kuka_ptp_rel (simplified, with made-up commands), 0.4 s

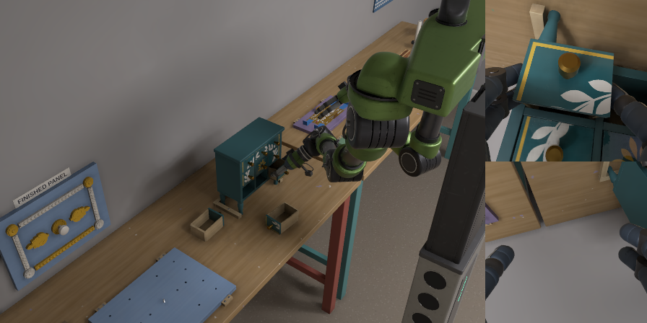R joints 23 -4 123 -17 -78 -97, 526 -386 289, 63 15 -76, 1 98 20, 96, tips 0 -57 145, 12 55 147, -12 56 146. L joints -50 32 43 -50 -86 -13, 585 -153 120, 68 -9 -73, 1 99 -11, 65, tips 0 40 145, 12 -41 146, -12 -43 146. Torso joints 837. Base. Camera -294 1188 1375, 49 -62 -61, -79 -61 -2

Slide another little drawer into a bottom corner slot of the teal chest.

R: GRIP(96.1)
L: PTP_REL {A1 -0.23, A2 -0.52, A3 0.86, A4 0.06, A5 -0.39, A6 -0.12}
L: GRIP(72.1)
L: SET_thumb({thumb_x 0.0, thumb_y 26.6, thumb_z 4.3})
L: SET_index({index_x 0.0, index_y -21.1, index_z 2.6})
L: SET_middle({middle_x 0.0, middle_y -23.6, middle_z 3.2})
